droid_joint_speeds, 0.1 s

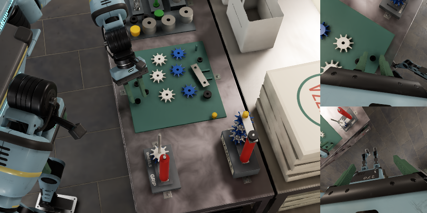R joints 140 33 -71 104 128 -115 84, 336 -145 403, 0 0 -100, 0 -100 0, 110. L joints 122 72 -124 130 -109 39 16, 419 245 33, 36 -40 -84, -74 -67 0, 34. Torso joints 467. Base. Camera 658 -548 1334, -10 51 -86, 98 21 0

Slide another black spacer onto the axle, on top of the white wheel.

[0.00, 0.00, 0.00, 0.00, 0.00, 0.00, 0.00, 0.00, -0.12, -0.02, -0.02, -0.05, -0.13, -0.09, 0.04, 0.74, 0.000, 0.000, 0.000, 0.00]
